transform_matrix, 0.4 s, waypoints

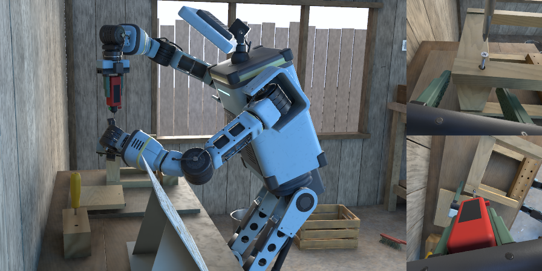R 563 -21 1172, -1 -1 -100, -87 -49 1, 42. L 569 -19 941, -3 -87 -49, -98 12 -15, 74. Base. Camera 626 1808 1405, -21 -96 -21, -98 21 2
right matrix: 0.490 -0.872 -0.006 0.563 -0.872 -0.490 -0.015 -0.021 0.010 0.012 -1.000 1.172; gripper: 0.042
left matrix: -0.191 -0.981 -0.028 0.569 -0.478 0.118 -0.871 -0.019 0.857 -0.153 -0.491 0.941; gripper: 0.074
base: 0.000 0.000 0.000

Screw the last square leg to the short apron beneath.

right matrix: 0.490 -0.872 -0.006 0.563 -0.872 -0.490 -0.015 -0.021 0.010 0.012 -1.000 1.173; gripper: 0.030
left matrix: -0.191 -0.981 -0.028 0.569 -0.478 0.117 -0.871 -0.028 0.858 -0.153 -0.491 0.936
